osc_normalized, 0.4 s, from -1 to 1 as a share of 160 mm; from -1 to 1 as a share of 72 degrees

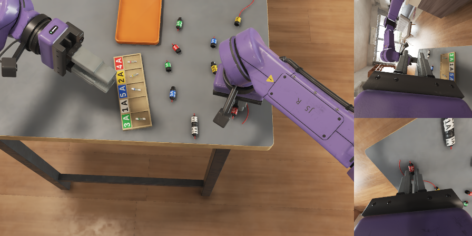R 512 -332 15, 5 -8 -100, 37 93 -6, 12. L 521 -80 162, -60 -77 -23, 5 25 -97, 27. Camera 200 -170 769, 36 -4 -93, -11 -99 0

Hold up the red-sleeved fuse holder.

[-0.059, 0.172, 0.370, 0.080, 0.068, -0.226, 0.99, -0.015, 0.042, 0.013, 0.021, -0.034, 0.000, 0.43]
